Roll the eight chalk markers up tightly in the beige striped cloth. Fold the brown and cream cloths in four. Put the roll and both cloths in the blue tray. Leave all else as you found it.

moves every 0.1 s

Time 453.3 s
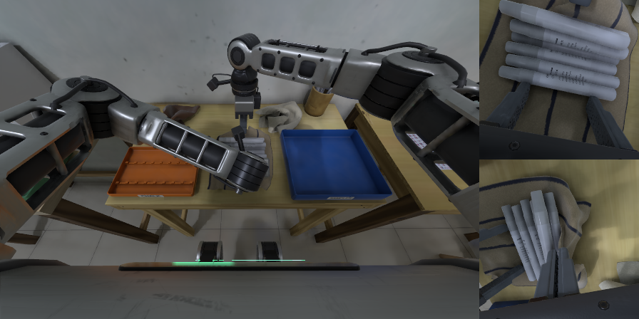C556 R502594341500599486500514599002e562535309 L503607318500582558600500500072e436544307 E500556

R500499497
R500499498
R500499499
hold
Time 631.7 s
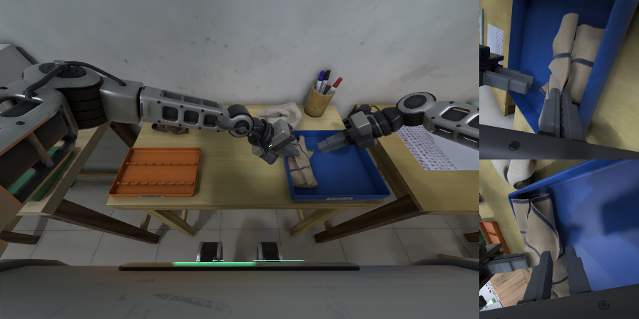C556 R564595323427569500569573500018e625536258 L544594317579562501438579499002e434535303 E500556

R493503499500500501500
R493504499
R494504500
R495504501
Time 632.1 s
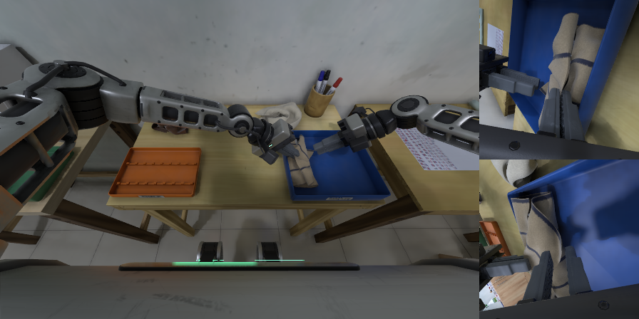C556 R561597323427568500568573500018e625537259 L544594317579562501438579499002e434535303 E500556

R495505500
R495505500
R495506500
R495506500
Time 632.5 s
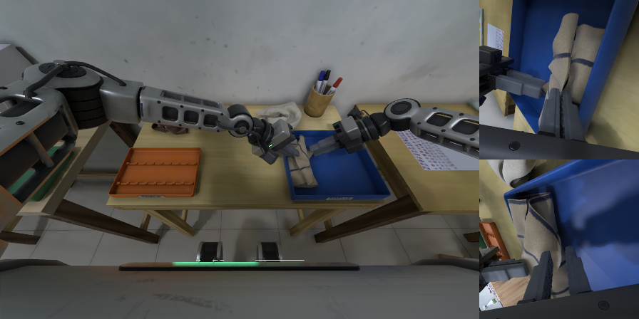C556 R559599323427568500568573500018e624538260 L544594317579562501438579499002e434535303 E500556

hold
R499501500
hold
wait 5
R500500500500500500482
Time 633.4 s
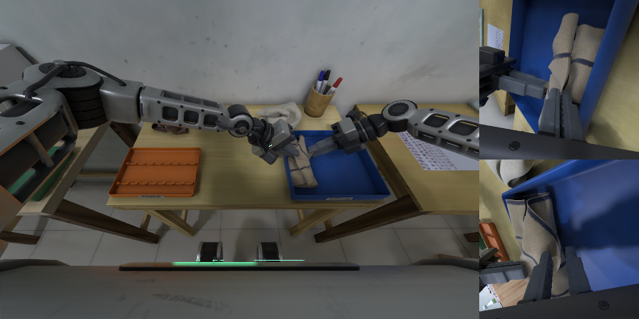C556 R558600323427568500568573500018e624538260 L544594317579562501438579499002e434535303 E500556

hold
hold
hold
hold
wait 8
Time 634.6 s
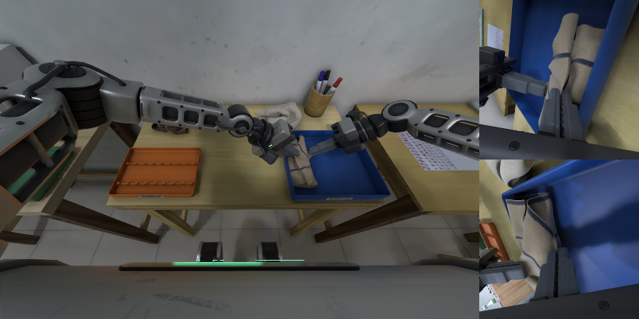C556 R558600323427568500568573500002e624538260 L544594317579562501438579499002e434535303 E500556

hold
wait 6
R499496501
R499491502500500499500
R500489502500500498500
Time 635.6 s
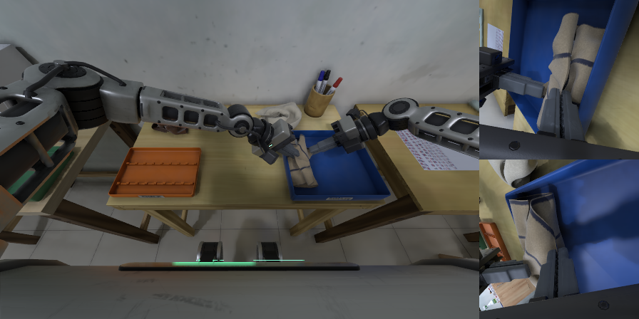C556 R558599324427568500568573500002e624538260 L544594317579562501438579499002e434535303 E500556

R500490502500500498500
R499491503
R498491503500500499500
R498492503
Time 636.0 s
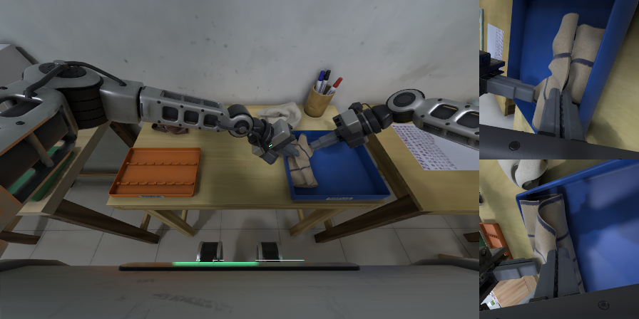C556 R558594325429570500570571500002e624536261 L544594317579562501438579499002e434535303 E500556

R498493504500500498500
R499494504
R498494504500500498500
R497494504500500498500
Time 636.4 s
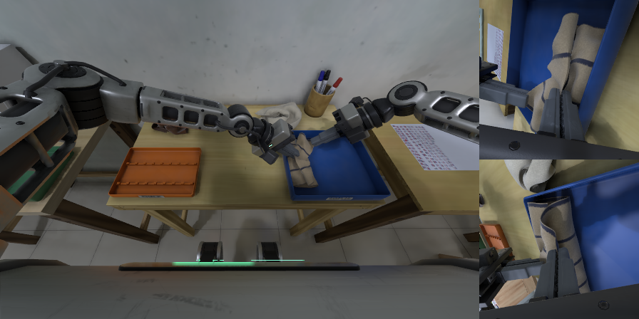C556 R557591326430572500572570500002e624535262 L544594317579562501438579499002e434535303 E500556

R496494505500500497500
R495495505500500496500
R493495506500500496500
R491496506500500497500
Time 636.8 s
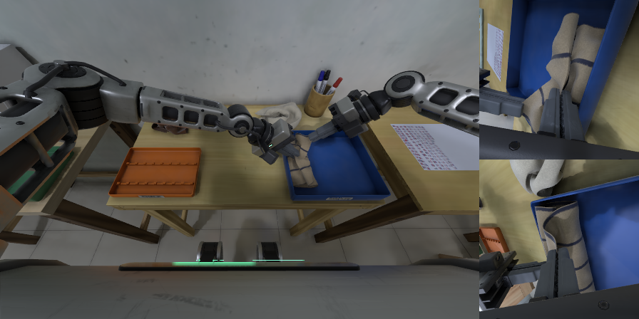C556 R555589328434575500575566500002e623535265 L544594317579562501438579499002e434535303 E500556

R491497506500500497500
R491498506500500496500
R492498505500500496500
R493499505500500497500e496496508
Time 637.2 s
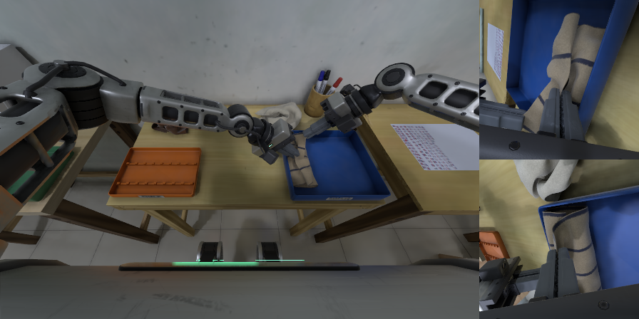C556 R551588331438579500579562500002e620535269 L544594317579561501439579499002e434535303 E500556

R494500505500500497500
R494500505500500497500
R494501504500501497500
R494501504501501497500
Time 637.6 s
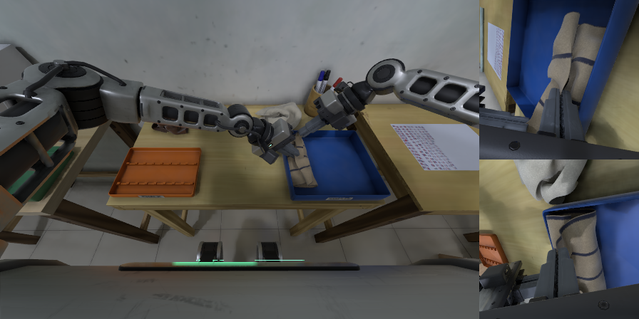C556 R548588332442581499581558500002e618534272 L544594317579561501439579499002e434535303 E500556

R494501505501500497500
R494501505501500497500
R495502504500501497500
R495502503500500498500
